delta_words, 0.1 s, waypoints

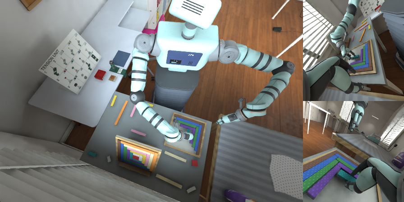R 240 905 162, 21 95 25, 94 -12 -33, 8, tips 13 24 104, 13 51 105, 5 37 56. L 424 808 221, 0 100 -1, 95 0 31, 19, tips 12 -17 105, 13 -61 106, 5 -37 62. Base. Camera 940, 0 91 41, 100 0 0

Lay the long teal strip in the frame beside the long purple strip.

R right 2 down 5 away 2 close 4t500502500i500498500m500500500 L right 0 cw 1 open 1t500500500i500500500m500500500 B500500500
